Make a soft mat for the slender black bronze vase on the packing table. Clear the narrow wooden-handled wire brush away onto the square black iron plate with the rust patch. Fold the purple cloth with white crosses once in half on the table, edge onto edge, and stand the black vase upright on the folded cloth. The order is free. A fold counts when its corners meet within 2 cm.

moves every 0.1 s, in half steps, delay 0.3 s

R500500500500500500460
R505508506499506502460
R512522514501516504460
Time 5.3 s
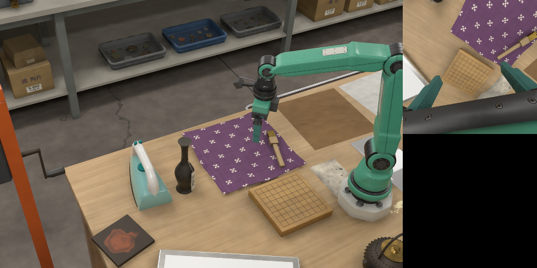C542 R552763546500600500527500596110

R522536524500528506460
R530548531501536509470
R533556536501542511500
R534560538501544511500
R536560539501546511500
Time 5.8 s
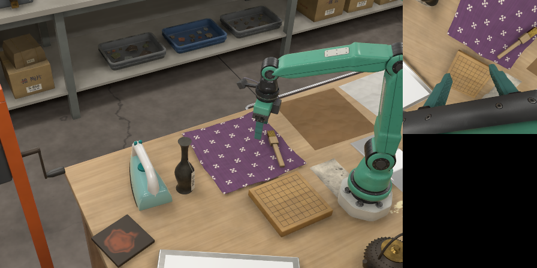C542 R555767549498600500536500593060

R536560539501544511500
R536558539500544513500
R535558541500544513500
R535558541500544513500
R535558541500544513500
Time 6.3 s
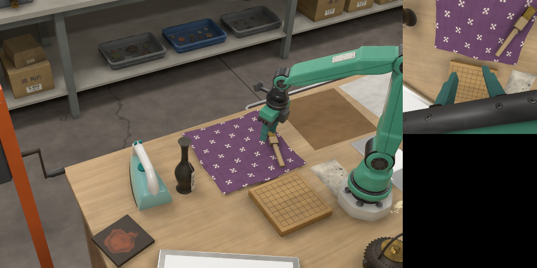C542 R561778556491600503561504579046

R535560541500544513500
R537560541500546513500
R537560543500546513500
R537560543500544513500
R537558543500544513500
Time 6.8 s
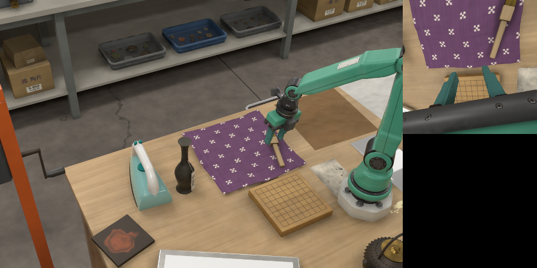C542 R569792565483598507584511554046

R537556541500542513500
R533548536501538511500
R526538529499528508500
R517524518501518504500
hold
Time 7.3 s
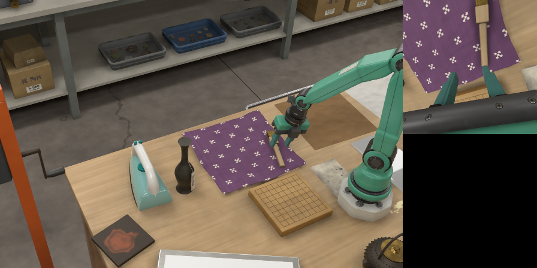C542 R576804573477596514595519525046

hold
R501500503
R499500502500500500500
hold
R500504500500500500494
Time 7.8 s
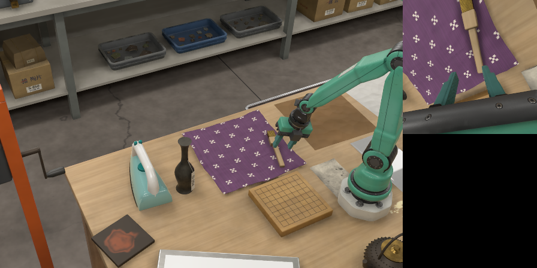C542 R579808576476596516596522515046

R505518504
R508536507501500498490
R513558512501502498500
R510572516501502498497
R505574516
R498566514
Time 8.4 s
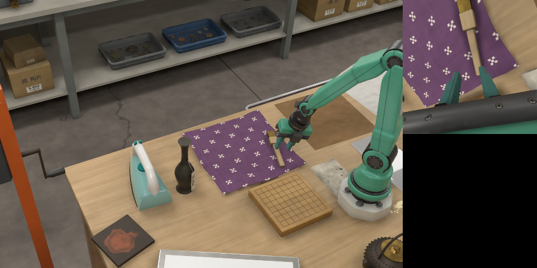C542 R579811577476596516597522514034

R495550509
R494534506
R496518505
R499508504500500500469
R499502502
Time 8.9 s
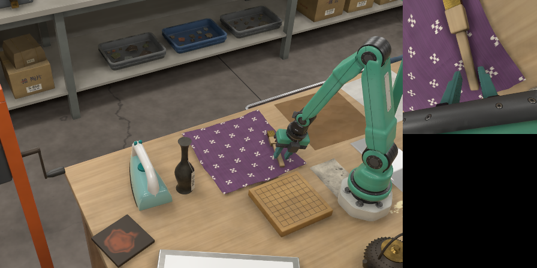C542 R580825579477596517597521514031

hold
hold
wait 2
R496472492
R492444485499498502500
R479412468499494502500
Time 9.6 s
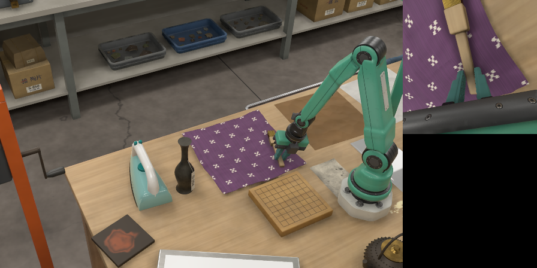C542 R579826580477596517597521514018

R468402448497488501500
R453418418497480501500
R441446393496470501500
R432472376496464501500
R428486368496462501500
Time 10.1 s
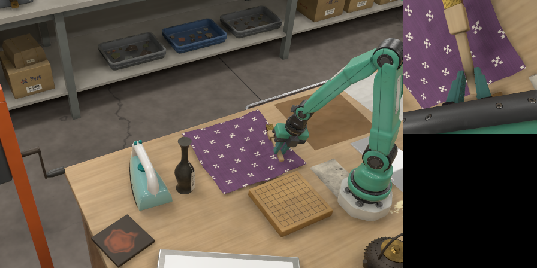C542 R576813574476596515596522517018

R428494364497462501500
R428498364497460501500
R428498362497460501500
R428498362497460501500
R428498362499460502500
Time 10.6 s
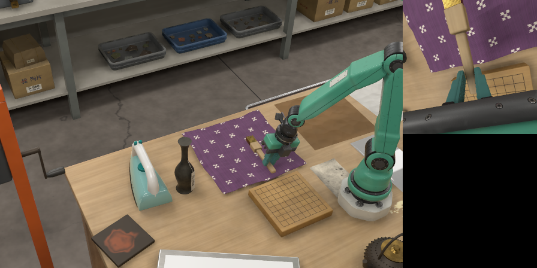C542 R564807553473596507590523538018

R428498362500460500500
R430498363500460500500
R430498364502462501500
R424498369501462503500
R418498375503460503500
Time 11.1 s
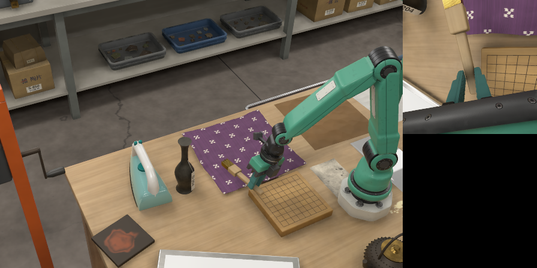C542 R550806526472596498576523561018

R406500386506460502500
R396504398508460502500
R382506415508460502500
R374506433509462505500
R366508453509464505500
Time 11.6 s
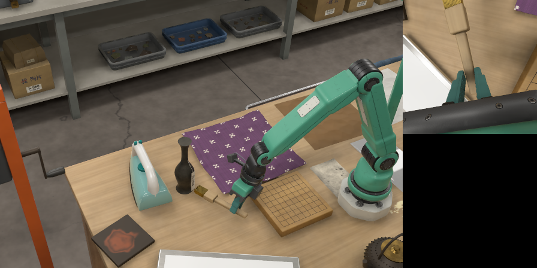C542 R532806498473596492553522582018

R360510471509466505500
R357510486511468506500
R356510497511470506500
R367510504508472507500
R379510506509476505500
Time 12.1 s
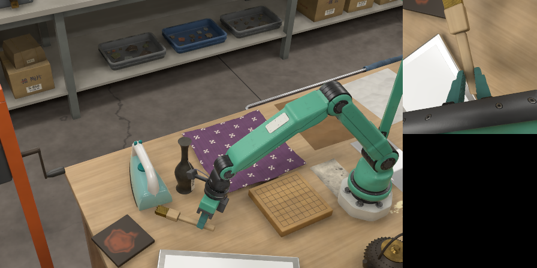C542 R508807487474596491532517593018

R391514506507480504500
R406524504505484504500
R418534506505488504500
R427540504503490503500
R438550504
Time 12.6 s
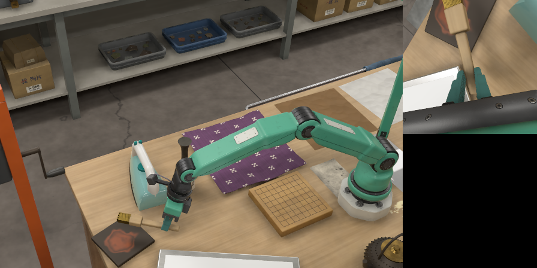C542 R482809486473596492513512599018

R449558501501496503500
R464558501
R479548502
R489530501
R497516501
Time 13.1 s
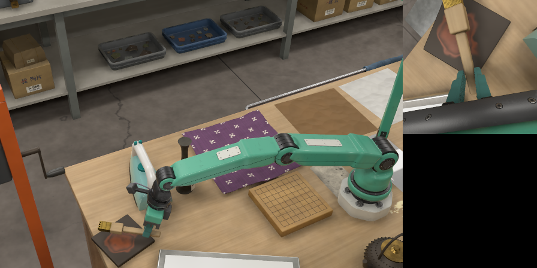C542 R466819486472596493506509599018

hold
hold
hold
R500500500
hold
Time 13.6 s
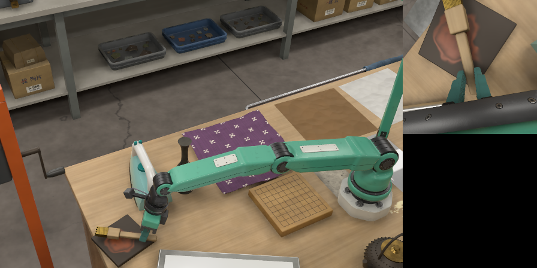C542 R464823486471595493506509599018

hold
hold
hold
R500500500500500500518
hold
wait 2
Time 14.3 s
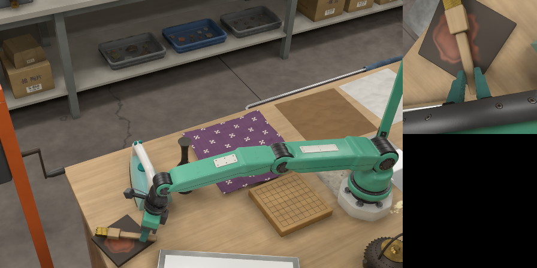C542 R465823486471596493506509599018

R504488501
R512466502
R526450504500502500490
R541448509499504497500
R555454513499506497500
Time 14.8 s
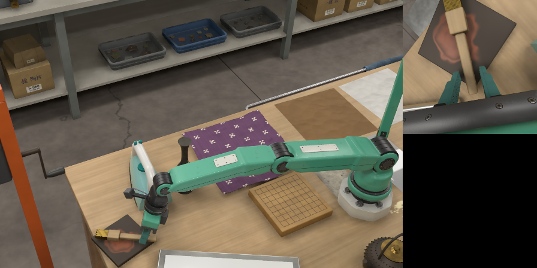C542 R465822486471596493506509599036

R562460515499506497500
R574468519499510496500
R587482523497512495500
R600492527498514493500
R617496535498516493500
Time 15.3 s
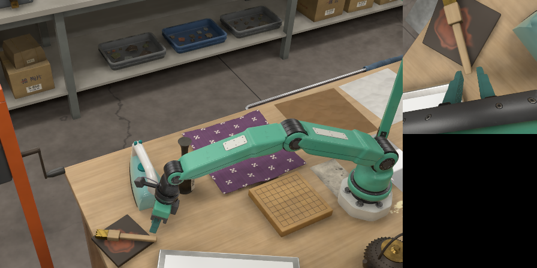C542 R474813489472596493509510599026

R630496541497518491500
R637498552497522491500
R638498560497524489500
R631500575499524489500
R624500585499524489500
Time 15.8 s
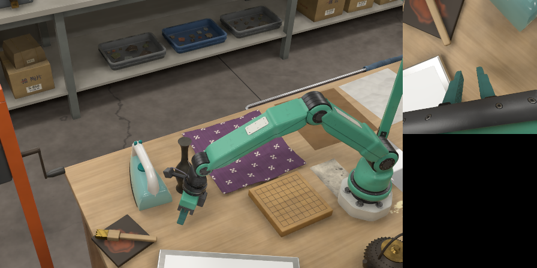C542 R496810495475597494520511597026

R611502600501524492500
R599502613501524492500
R582502625502524492500
R572502632502522492500
R557504638502522492500
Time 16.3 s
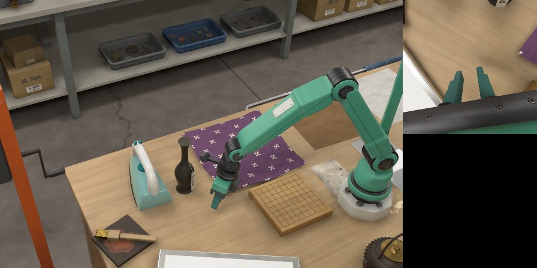C542 R522810512480598497537511592026

R549504643502520492500
R542506647502520492500
R539504649502520492500
R539506649502520492500
R539504649500522494500
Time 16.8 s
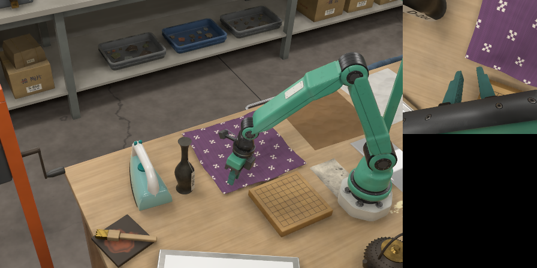C542 R535811539485599501552507585026

R539506649500522494500
R537504648500520494500
R537504648500520494500
R537504648500520494500
R539506649497520495500
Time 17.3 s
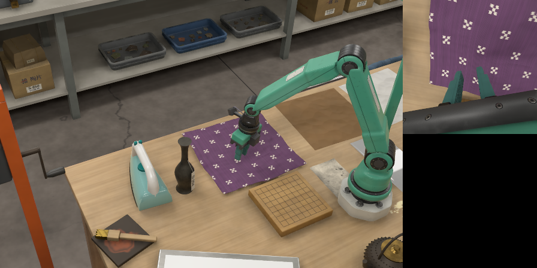C542 R543812569490599504564504577026

R540506647497520495500
R540506647497520495500
R538504644497520495500
R538504644497520495500
R538504644497520497500
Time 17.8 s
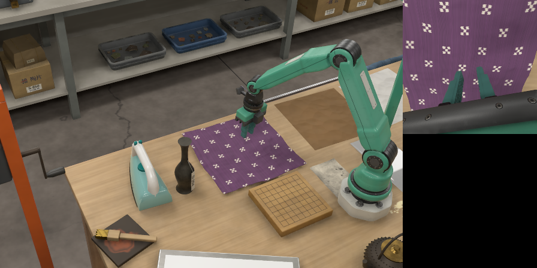C542 R550812596494600504574502568026

R538504644497522497500
R539504642497522497500
R536504633497520497500
R532504619497516497500
R524504591499512497500
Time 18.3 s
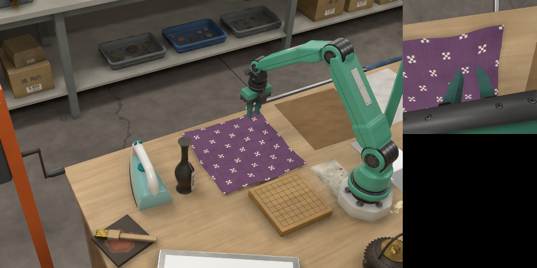C542 R557813626498600502583500556026

R518502562498508499500
R510502535500506500500
hold
hold
hold
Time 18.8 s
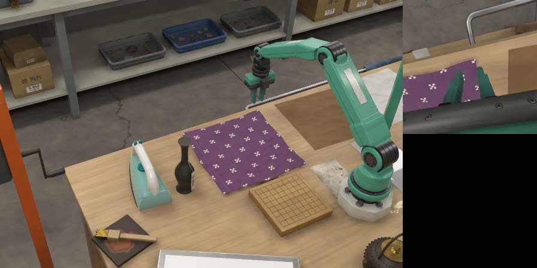C542 R564814649500600500589500546026

hold
R499516497
R500534494
R501556492
R502566492
R502562494
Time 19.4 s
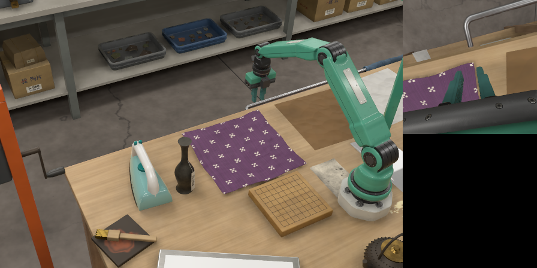C542 R564815651500600500589500545026

R501550496
R501534498
R500522500500500500495
R498512499
R497508497500500500489
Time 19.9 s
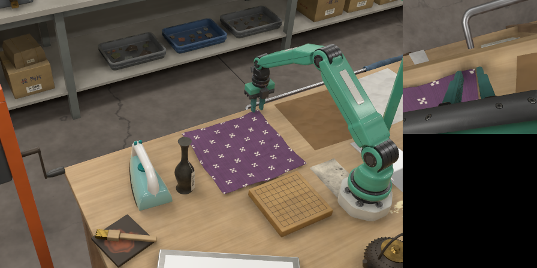C542 R564827649500600500589500545026

R495508496
R495508496500500500493
R493508496
R494508494498500499495
R492508493
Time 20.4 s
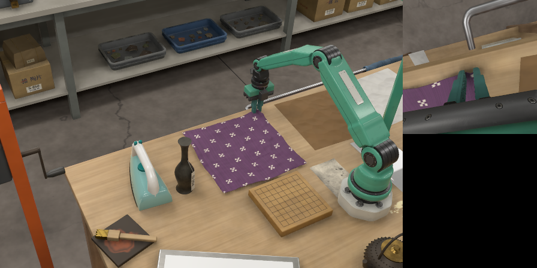C542 R564828649500600500589500545007

R492508493
R494508494500500500500
hold
hold
hold
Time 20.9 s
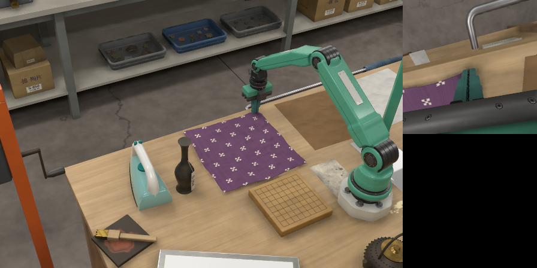C542 R562828648500600500589500545002

R496490492
R490470484
R477440472
R468412461
R458398447
R453396435
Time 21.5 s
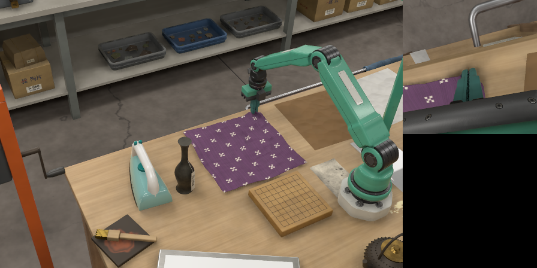C542 R561826647500600500589500545002

R445406422
R437420413
R430436404
R425452399
R419474397
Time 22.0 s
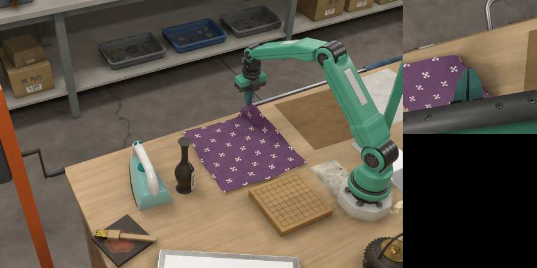C542 R552806634500600500589500545002

R412496401500498500500
R402518412
R394534429
R385546458
R383554484
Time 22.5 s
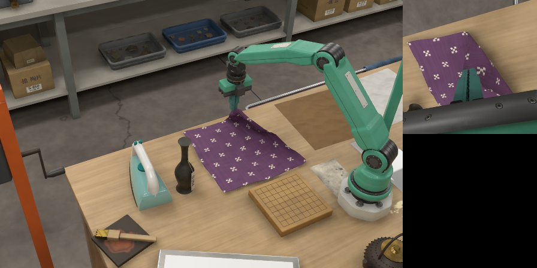C542 R535799614500600500589500546002

R389556507
R400554519
R411552524
R425546527501500503500
R435542526
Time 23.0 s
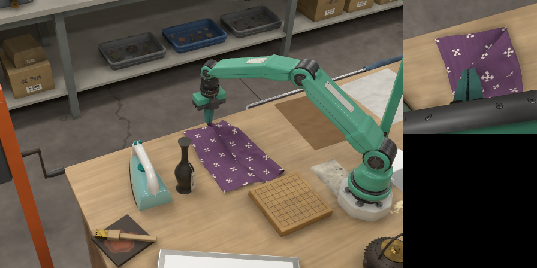C542 R512809607500600500589500546002

R447536523503500505500
R458534520504500508500
R467534517505500510500
R475538513505500510500
R482540509504500508500
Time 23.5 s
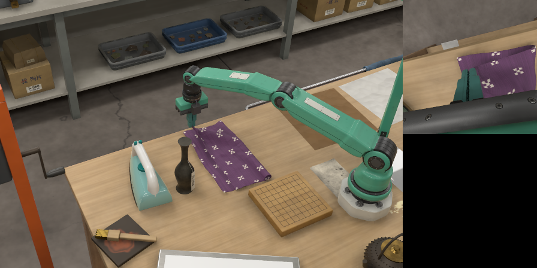C542 R498818612499600501589501546002

R487538507503500505500
R492528504
R495516503
hold
hold
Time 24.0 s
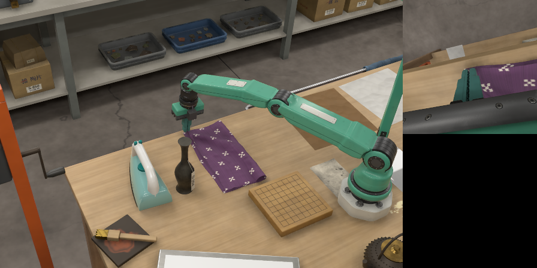C542 R493825614494600503589504546002

hold
R500500500500500500512
hold
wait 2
R498500499
R487500494503500505500
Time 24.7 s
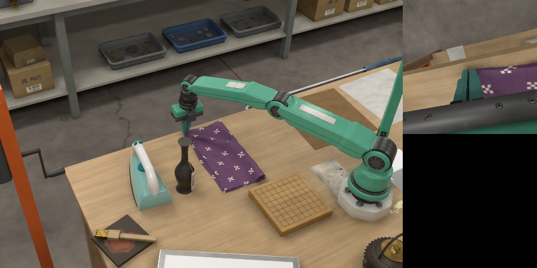C542 R493827614493600504589504546002

R475498486504500508500
R470480482505500510500
R472458481504500508540
R482420478503500505540
R487392469501500503540
